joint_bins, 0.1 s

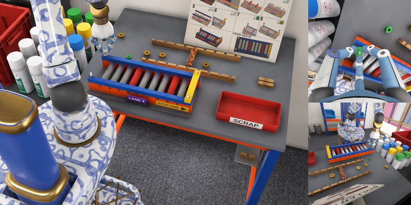R joints -44 31 -38 112 26 46 78, 468 101 99, -1 1 -100, 5 -100 -1, 14, tips 0 -16 146, 13 7 146, -13 7 146. Torso joints 538. Base. Camera -529 -518 1077, 61 25 -75, 36 -93 -1

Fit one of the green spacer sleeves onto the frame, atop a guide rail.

128 129 128 128 128 128 128 0 128 128 128 128 128 128 128 128 128 128 128 128 128
